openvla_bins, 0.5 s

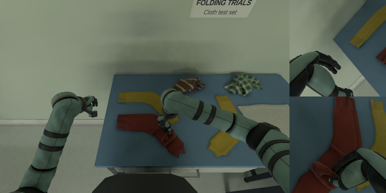R 105 161 610, 36 86 35, -51 -13 85, 8, tips 13 30 104, 17 51 105, 4 50 105. L -242 64 628, 0 62 78, 0 78 -62, 47, tips 13 -9 105, 18 -69 105, 4 -69 105. Base. Head 0 48. Camera 1444, 0 -63 -78

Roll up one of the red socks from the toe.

139 136 117 169 103 148 26 128 128 128 128 128 128 128 128 128 128 128 128 128 128 128 150 128 128 128 128 128 128 128 128 128 128 128 128 128 128
